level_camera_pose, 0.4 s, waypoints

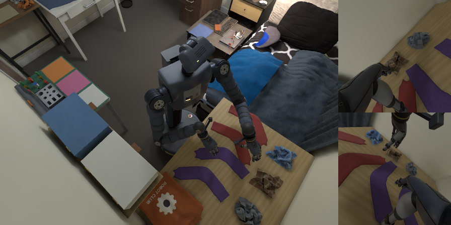R 236 1198 330, 0 100 0, 75 0 -66, 96, tips 15 -12 123, 21 106 124, 4 106 125, -13 107 122, -28 104 102. L 475 1178 275, 0 100 0, -59 0 80, 96, tips 15 12 123, 21 -106 124, 4 -106 125, -13 -107 122, -28 -104 102. Base. Camera 1310, -3 90 44, 100 3 0
R559799333500600500575500434096t500500500i500500500m500500500r500500500l500500500 L619795319500600500441500580096t500500500i500500500m500500500r500500500l500500500 B500500500

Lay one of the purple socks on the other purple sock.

L619794319500600500441500580096 B557497441
